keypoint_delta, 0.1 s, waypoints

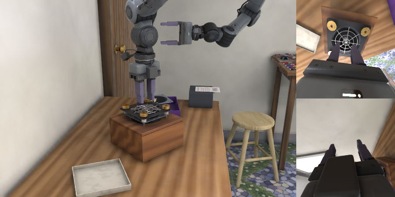R 65 163 1340, -100 0 -7, 0 100 0, 70. L -14 330 962, 0 100 0, 78 0 63, 35. Base. Camera 508, -1 33 94, 100 2 0

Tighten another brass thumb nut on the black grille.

R500501500 L503500525469500520529500482 B500500500
